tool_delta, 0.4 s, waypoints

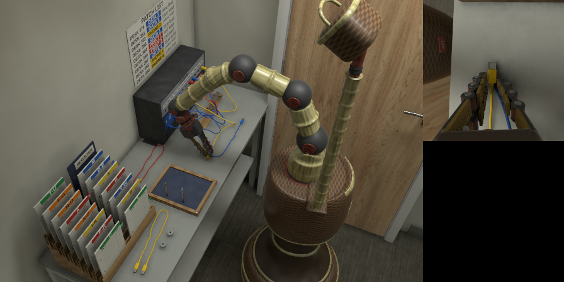R -24 1482 1413, 47 86 -17, -85 50 16, 23. Camera 2308, 0 71 71, 100 0 0

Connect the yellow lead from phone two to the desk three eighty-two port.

R500496502501502504501
